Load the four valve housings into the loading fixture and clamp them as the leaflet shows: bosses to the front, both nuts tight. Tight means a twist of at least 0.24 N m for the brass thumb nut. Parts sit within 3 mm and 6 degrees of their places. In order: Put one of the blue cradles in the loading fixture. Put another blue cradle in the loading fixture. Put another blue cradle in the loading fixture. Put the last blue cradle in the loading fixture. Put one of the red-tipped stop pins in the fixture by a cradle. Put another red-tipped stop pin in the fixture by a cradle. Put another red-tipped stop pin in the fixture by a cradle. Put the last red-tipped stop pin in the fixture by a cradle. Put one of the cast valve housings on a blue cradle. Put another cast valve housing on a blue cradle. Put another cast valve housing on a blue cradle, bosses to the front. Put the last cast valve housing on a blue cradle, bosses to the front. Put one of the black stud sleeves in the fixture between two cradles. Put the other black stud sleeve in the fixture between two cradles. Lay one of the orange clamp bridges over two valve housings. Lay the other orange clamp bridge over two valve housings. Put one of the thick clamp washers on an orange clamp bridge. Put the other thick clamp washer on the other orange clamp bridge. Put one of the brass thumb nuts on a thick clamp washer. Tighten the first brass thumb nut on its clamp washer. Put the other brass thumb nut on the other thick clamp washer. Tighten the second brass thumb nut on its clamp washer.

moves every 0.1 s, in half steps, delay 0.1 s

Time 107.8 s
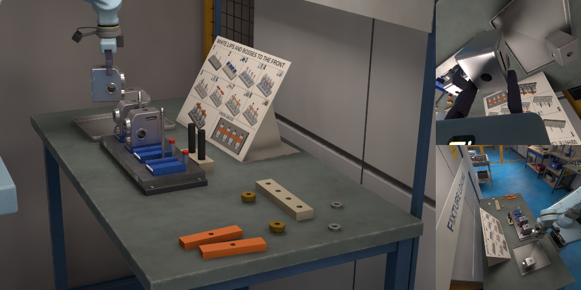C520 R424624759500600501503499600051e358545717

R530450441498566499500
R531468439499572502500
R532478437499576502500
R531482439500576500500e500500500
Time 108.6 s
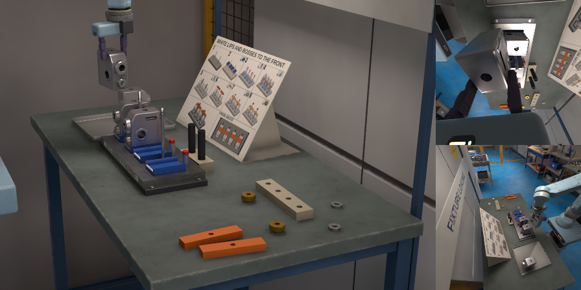C520 R436614735500600500588500548051e359544714

R529482443499576502500
R531482439499578502500
R529484438500576500500
R529486438500576500500
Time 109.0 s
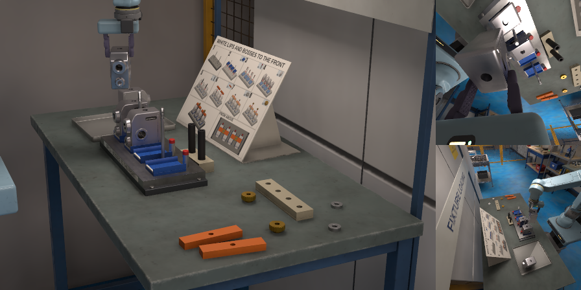C520 R443610722500600499600500492051e363545715

R532488437502574501500
R533492436502574501500
R531508435500570500500
R531522435499564502500
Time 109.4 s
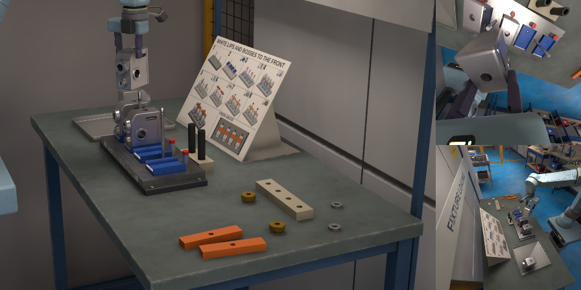C520 R450610706501600499576499435051e370549718

R533538436499558502500
R532554437500550500500
R522572455502532501500e550536522
R513584473502516501500e543536522
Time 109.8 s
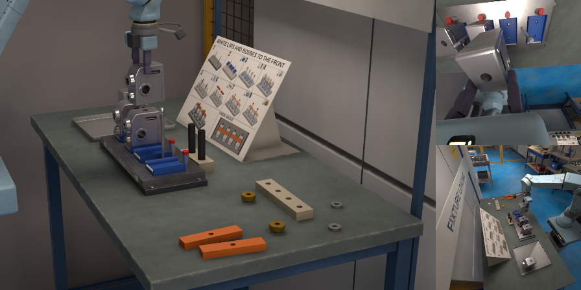C520 R457622694500600499547499412051e382556722

R507578488500508500500
R502564492500504500500
R500542493503502499500
R500526496
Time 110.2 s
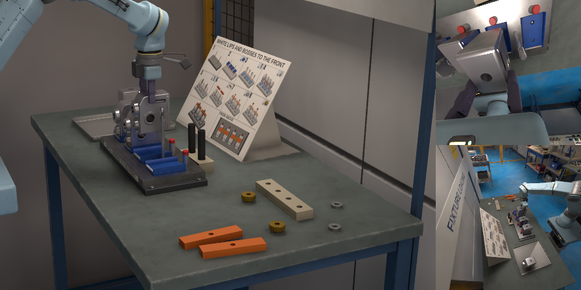C520 R458637691500600499542499409051e387562725

R500508500502500501500
R499500502
hold
hold
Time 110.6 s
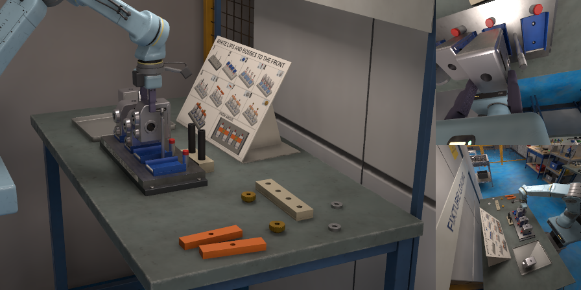C520 R458639691500600499542499409051e388563726

hold
R498504499
R498514499502500501500
R500526500
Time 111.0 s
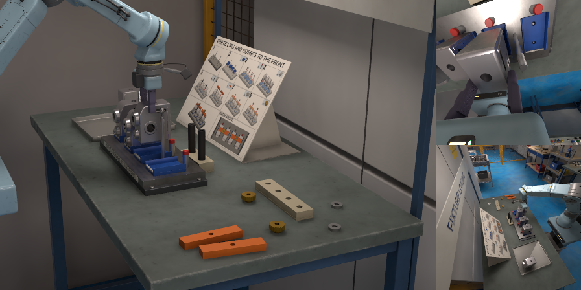C520 R458641691499600499542499409051e389563726

R503530502
R503526502
R502522501
R500516500
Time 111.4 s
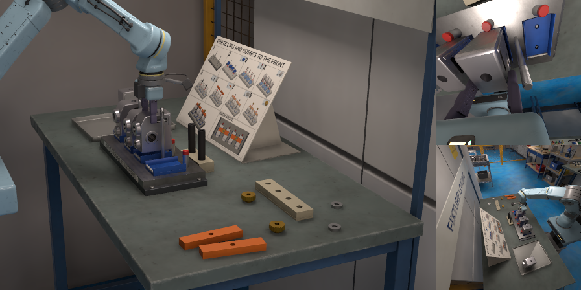C520 R459648691499600499542499409051e392566727

R500510500
R497506501
R498504499
R498502499
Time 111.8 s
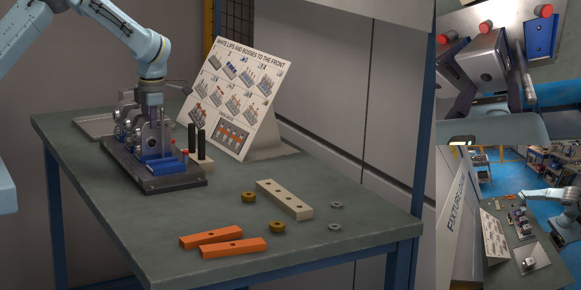C520 R458651691499600499542500409051e393567728

R500498500
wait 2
R500502500500500500510
R500502500500500500507
hold
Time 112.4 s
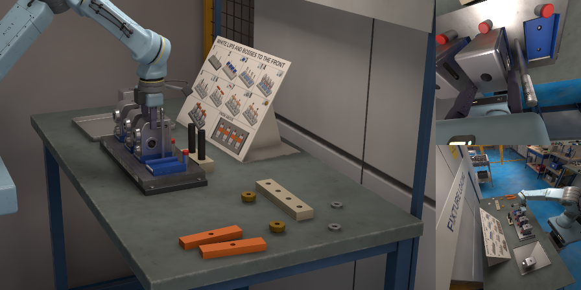C520 R459651691499600499542500409058e393568728

hold
hold
hold
R498476499
R500452500
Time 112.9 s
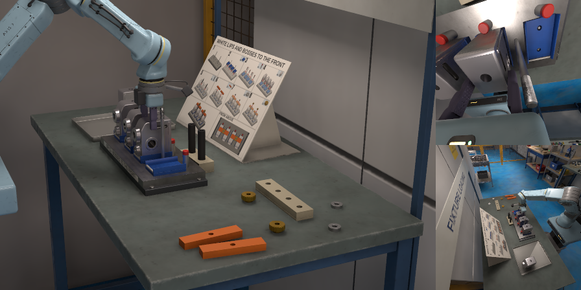C520 R458649691499600499542500409058e392567727

R498432508500496500500
R495428525500488500507
R488446553500474500500
R481468577500460500500
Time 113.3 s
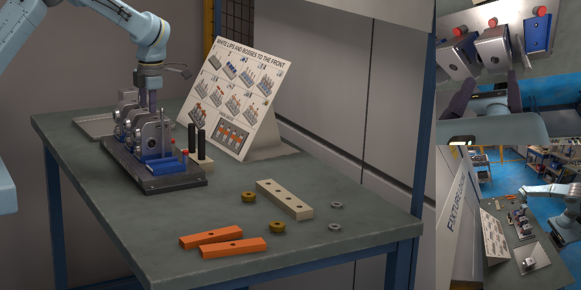C520 R457635696499600499551500414064e385560726

R479482587500452500500
R480486586500446500500
R481490584500442500500
R482494582500440500500
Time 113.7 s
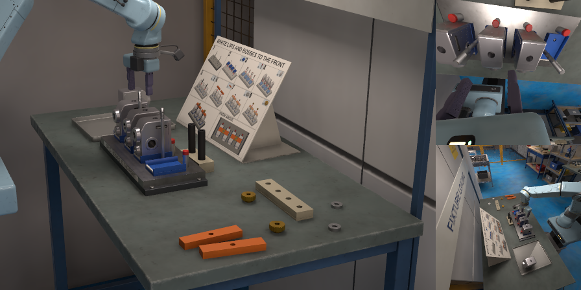C520 R453632715500600499581500441065e376556728

R482496580500438500500
R482498580500436500500
R483504578500434500500
R484510576500432500500
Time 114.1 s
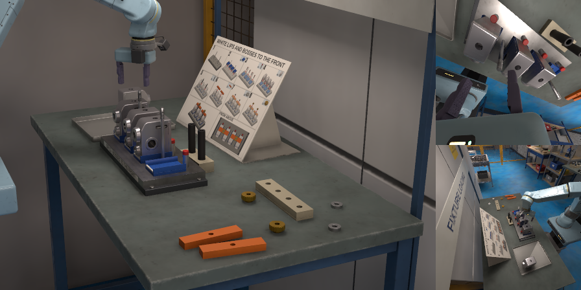C520 R450632731500600499598500479065e372554728

R483514573500434500500
R483516573500434500500
R483518573500432500500
R484518572500432500500
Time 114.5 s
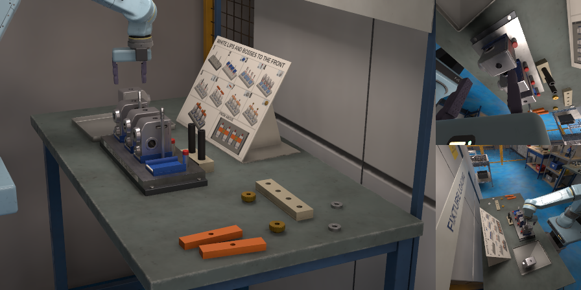C520 R446635747500600499596500529065e371555730

R483518573502432501500
R482518575500432500500
R483518573500432500500
R482518575500432500500
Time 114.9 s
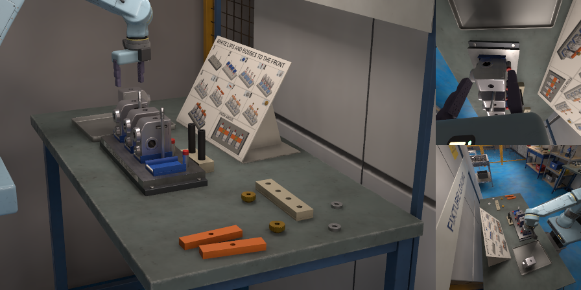C520 R442639763500600499568500573065e372558733

R485518574500434500500
R484516576500436500500
R483518578500436500500
R481518577500438500500
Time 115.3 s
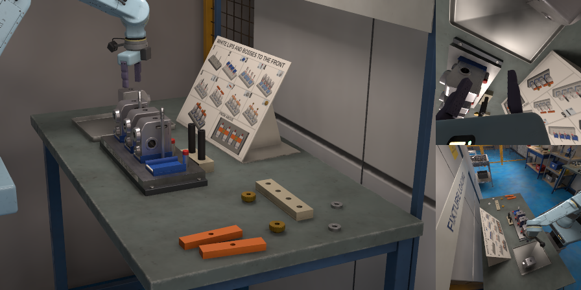C520 R438643781500600499519501598065e375562738

R481518581502438501500
R480518583502442501500
R481518581501448498500
R481516581501452498500
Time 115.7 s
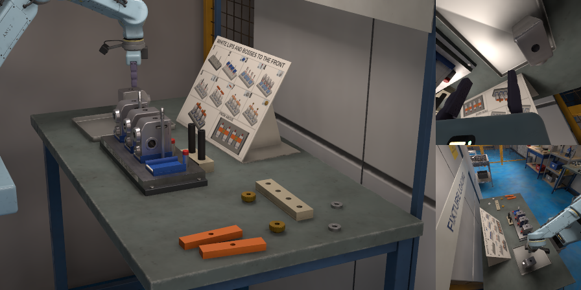C520 R434647799500600500475500597065e378570745

R483514569500462500500
R488512557500472500500
R490508541500482500500
R494504527500490500500
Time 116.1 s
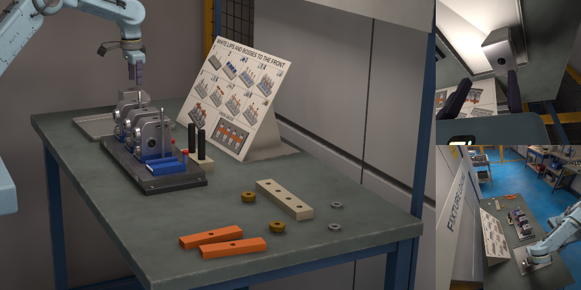C520 R431649811500600500455500589065e379578752

R497502512
hold
hold
hold
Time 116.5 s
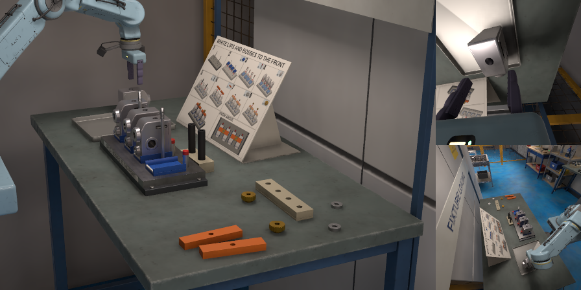C520 R431650813500600500452500588065e379579753

R503516499
R504532498502502501500
R503538499
R501530498
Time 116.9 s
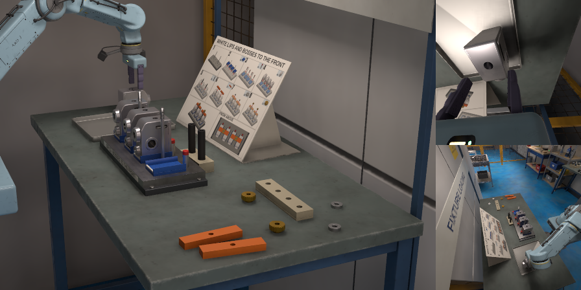C520 R431655813499600500453499588065e380580753

R500526500
R500522500
R501514498
R502508497
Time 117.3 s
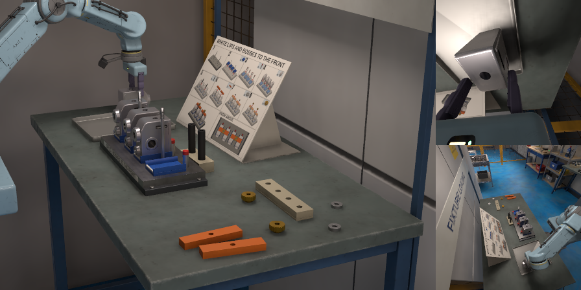C520 R431660813499600500453499588065e381582754

hold
hold
R500500500498500499460
R500500500498500499460
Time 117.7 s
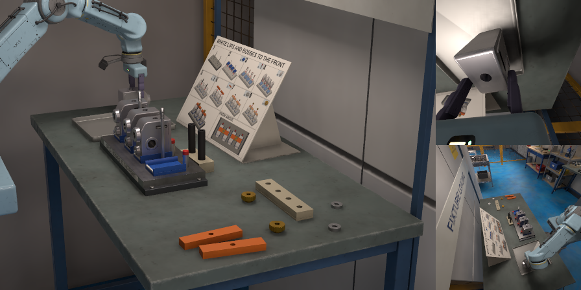C520 R431660812500600500453500588059e381582754

R500500500500500500460
R500498500501500498460
R500498500500500500490
R500500500500500500490
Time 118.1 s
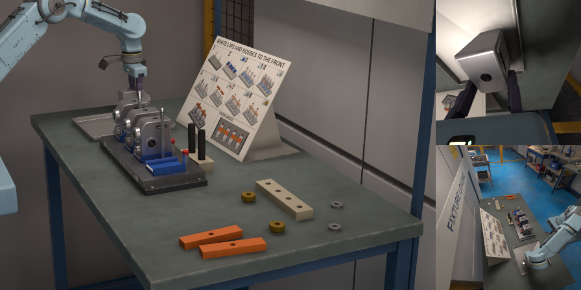C520 R431660812500600500453500588051e381582754

R500500500501500498490
hold
R500500500500500500500
hold
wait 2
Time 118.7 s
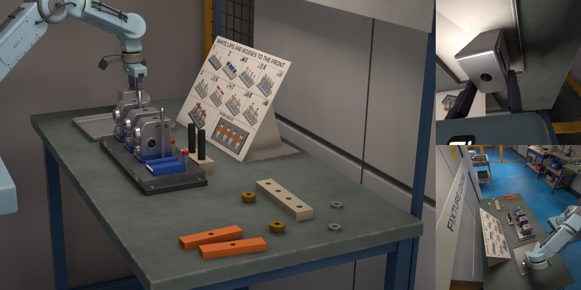C520 R431660812500600500453500588051e381582754

hold
R502474497500502500500
R506450490500506500500
R519434467501520498500e489466480
R529432445501536498500
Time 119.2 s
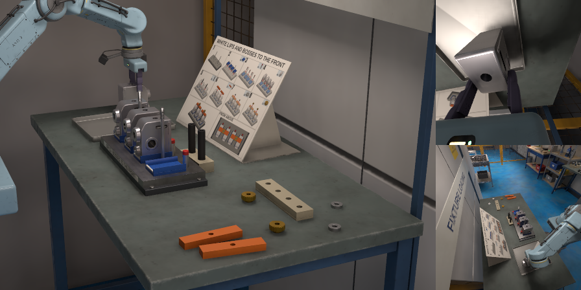C520 R434651808500600501463499593051e380578751

R535442432500548500500
R540452426499554502500
R539460428497554501500
R539460428498558499500
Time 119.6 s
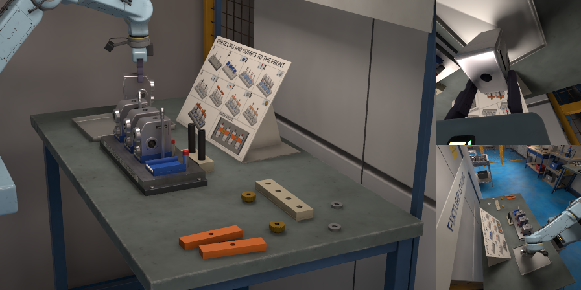C520 R442642792500600500503500600051e380570744

R537460429500560500500
R537460429500560500500
R537460429499560502500
R535458428499560502500
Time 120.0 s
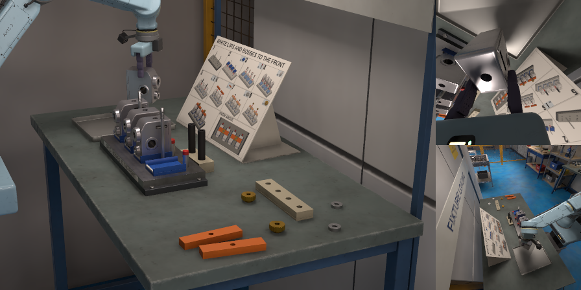C520 R449635779500600501542499591051e380565738

R537460429499560502500
R536460430500562500500
R537458429500562500500
R535462428499560502500
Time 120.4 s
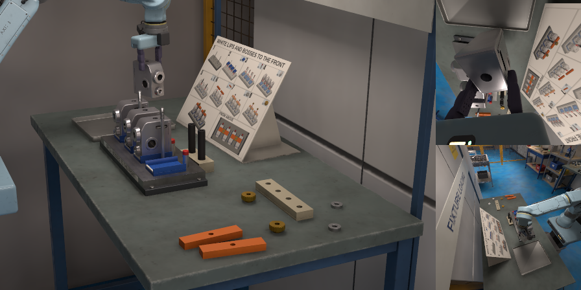C520 R457626764501600501578499562051e382563733

R535470428499562502500
R536478426499564502500
R534486425499562502500
R534490425500562500500
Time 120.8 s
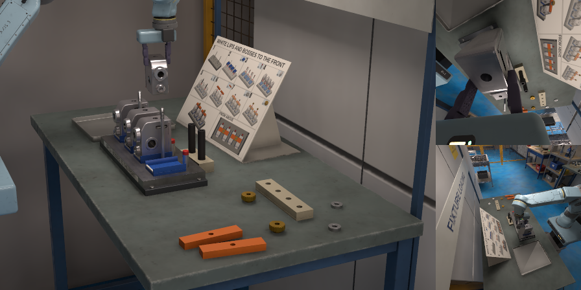C520 R465622748500600500598500520051e385563730

R534492421500562500500
R534494421499560502500
R534494421501560503500
R534494418502558501500e533518487
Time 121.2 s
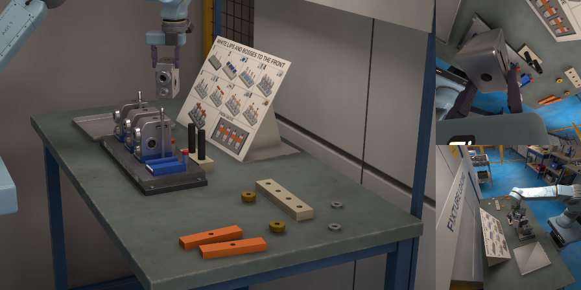C520 R474622728500600500595500468051e391565727

R532492417500556500500e532518484
R531494414499554502500
R530494411500552500500
R529494410500550500500
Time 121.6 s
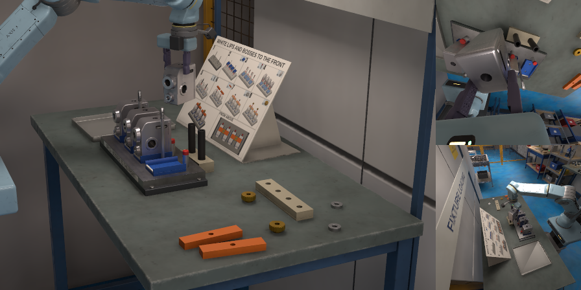C520 R480621712500600499577500437051e399569722

R525494406502548501500
R522496402502542501500
R512502399500536500500
R502508400500530500500
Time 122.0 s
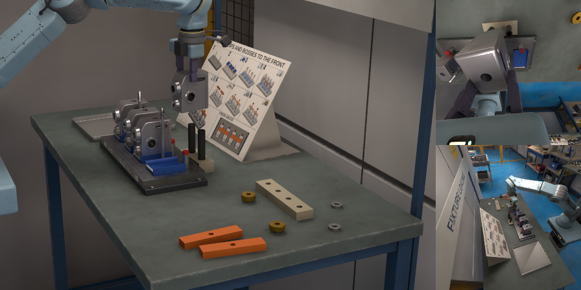C520 R485622688499600499550499414051e406572714

R477516404502522501500
R453522413502514501500
R432530433
R428538456
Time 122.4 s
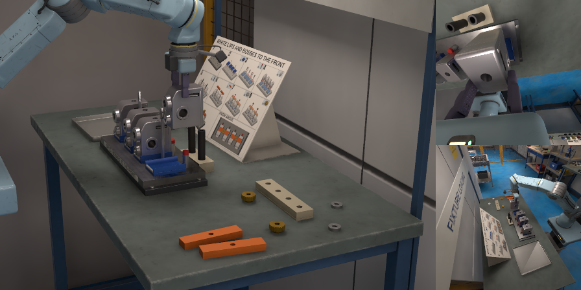C520 R474628671499600499542500409051e404569710

R446548478
R471552490
R489542498502500501500
R495524501
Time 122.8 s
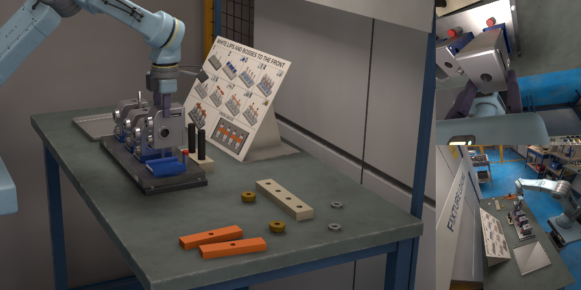C520 R468639669499600499542500409051e402568712

R497508501
hold
R500496500
hold
R499498502
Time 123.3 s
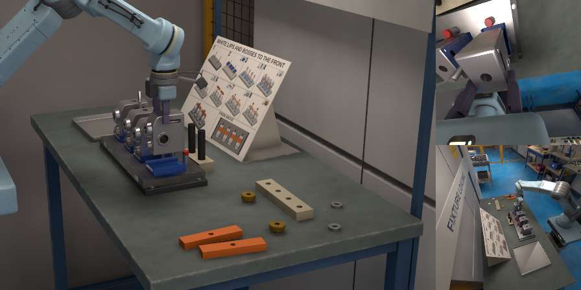C520 R468640669499600499543500409051e403568713

R499502502
R499510502503500499500
R502520501
R502528501
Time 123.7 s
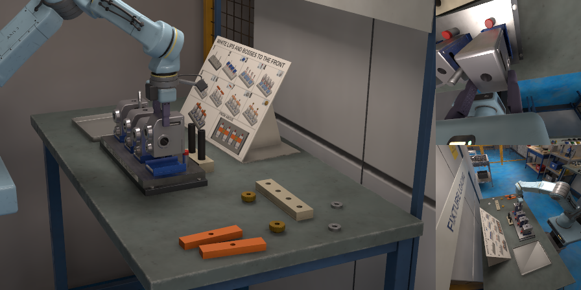C520 R469643669499600500542500409051e404569713

R501528503
R502522501e512518511
R502516501e509514508
R501512503e505506503
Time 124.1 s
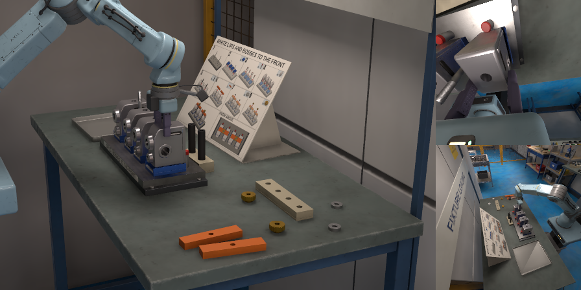C520 R469649669499600500543500410051e406573715

R497508501e501502498
R498504499e501500498
R498500499e499498497
Re499498497
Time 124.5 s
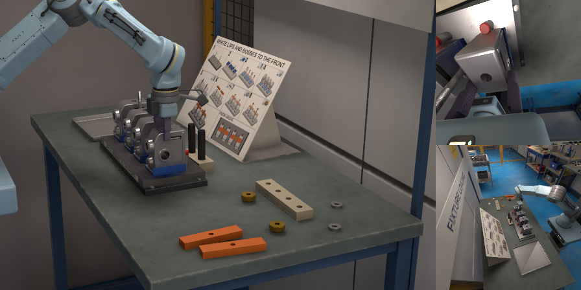C520 R469651669499600500542500409051e407573715

hold
hold
R500502500500500500510
R500502500500500500507
hold
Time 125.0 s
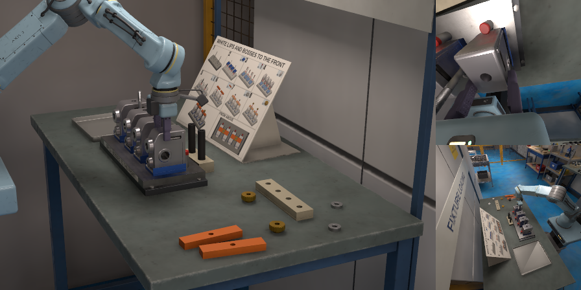C520 R469651669499600500542500409058e407574715

hold
hold
hold
R501480498
R500456496
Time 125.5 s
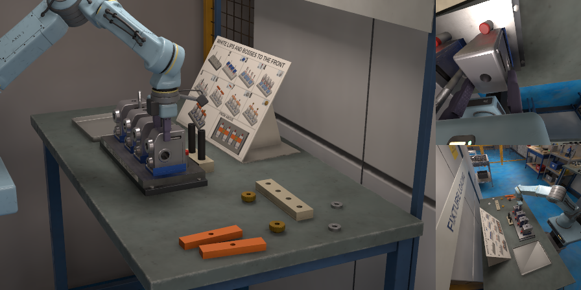C520 R469650669499600500543500409058e406573715

R499442497
R502438501
R505428507500498500500
R513424514500494500474
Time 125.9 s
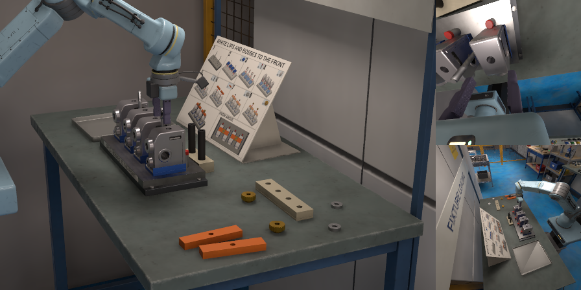C520 R470633670499600500544500410058e402568713

R528450535500480500500
R543486553500464500500
R550518561500454500500
R548538558500452500500
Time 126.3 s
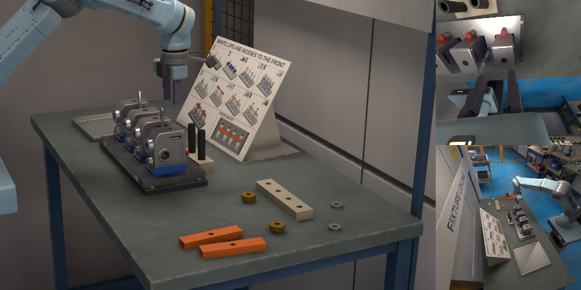C520 R479632681499600500566501425032e403569712

R547550555500450500500
R545550554499452497500
R542548552499456497500
R539544548500462500500
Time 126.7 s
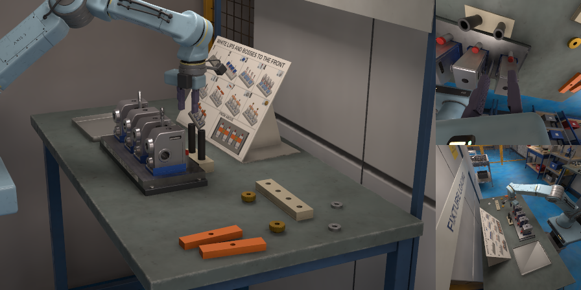C520 R487641691500600500586500448032e409576713

R534536541500470500500
R528528532501478498500
R520520525501486498500
R515514518500492500500
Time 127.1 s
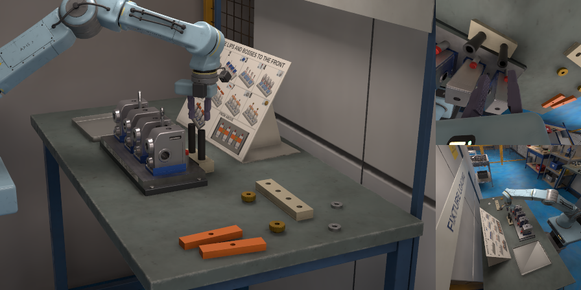C520 R494648699500600500594500465032e414583714

hold
hold
hold
R500500500
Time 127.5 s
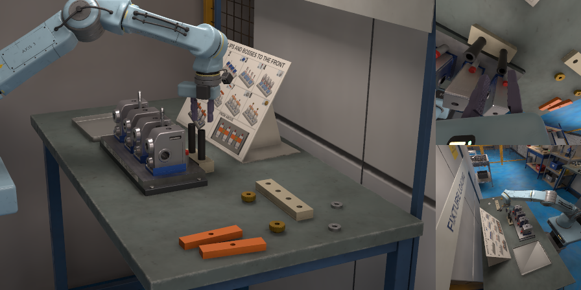C520 R494649699500600500594500466032e415584714

R500502500
R497508494
R494516487
R494518490
R498518496
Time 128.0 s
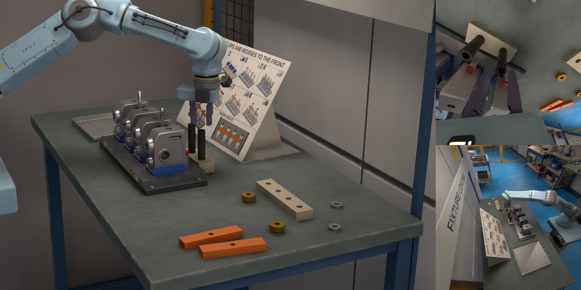C520 R493652697500600500594500466032e415583714

R500522500
R500524500
R499524502
R499522502
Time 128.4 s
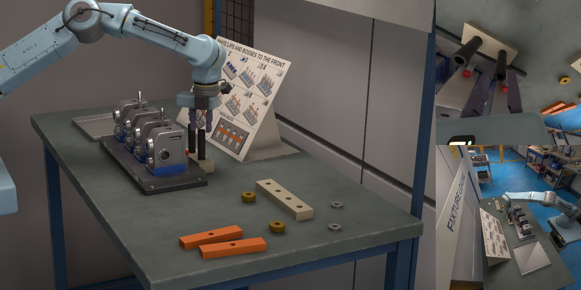C520 R493657697500600500594500466032e415585715

R497514501
R497506501
R497502501
R499502502
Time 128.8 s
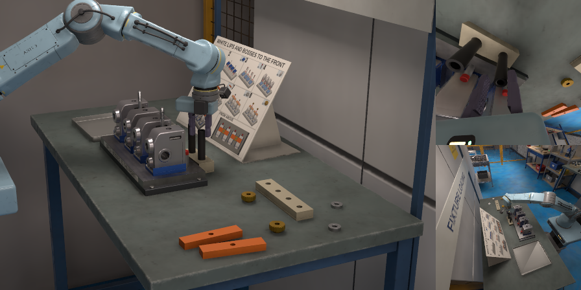C520 R492658697500600500594500466032e415585715

hold
R500500500500500500468
R500500500
hold
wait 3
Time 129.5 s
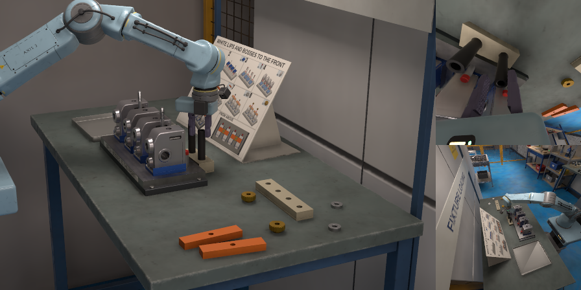C520 R492658698500600500594500466022e415585715

hold
hold
hold
hold
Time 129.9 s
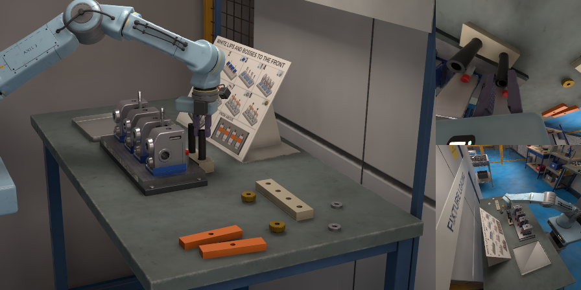C520 R492658698500600500594500466019e415585715

hold
hold
R500478500
R498456499
R497436498501498498500
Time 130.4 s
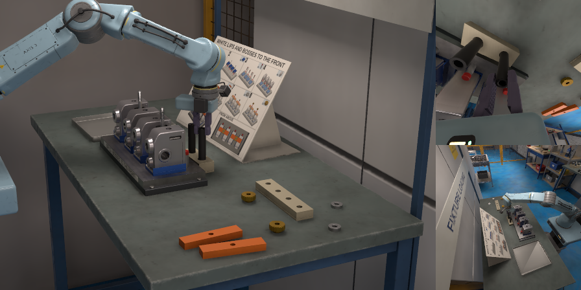C520 R492652698500600500594500466019e414584715

R490428497500494500500
R477420491500484500500
R465414489500474500500
R458414485500466500500
